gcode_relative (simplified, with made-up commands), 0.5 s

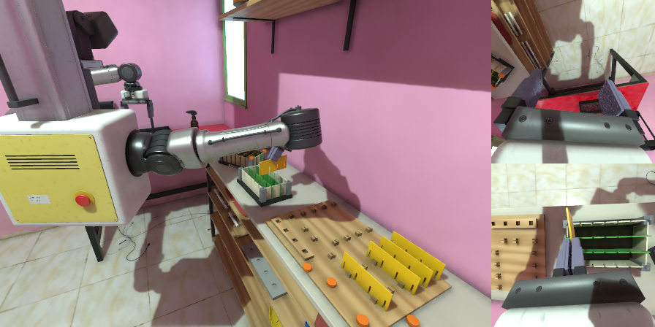R 298 -566 191, -32 48 -82, 84 54 -1, 2. L 449 12 336, 0 0 -100, 0 100 0, 94. Base. Camera -563 -456 557, 91 0 -41, 0 -100 -1

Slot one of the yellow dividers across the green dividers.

T1 G91 G1 X32.7 Y17.6 Z-31.5 A0.0 B0.3 C-5.0 S0.5
